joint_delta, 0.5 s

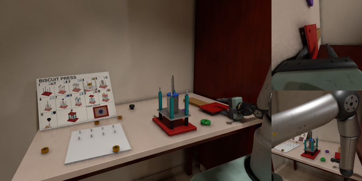R joints 61 60 11 108 118 64 -84, 545 -351 45, 98 5 -19, 19 1 98, 61. Torso joints 517. Base. Camera -114 386 387, 92 -31 -24, -34 -94 -6

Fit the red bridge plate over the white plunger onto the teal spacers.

R500500500500500500500439 B500500500
